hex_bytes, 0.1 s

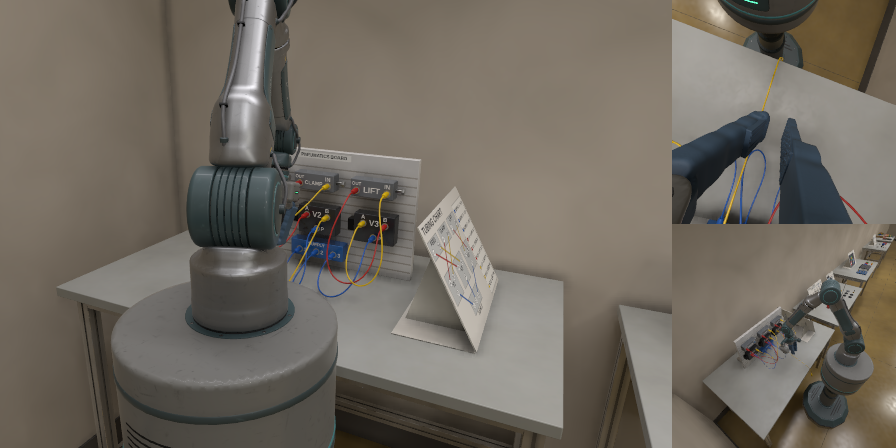R -152 415 1121, -10 96 -25, -94 0 35, 20. Base. Camera 593, 1 31 95, 100 -3 0

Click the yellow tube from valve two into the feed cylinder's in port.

86B78491B80183F80EC7E800800800
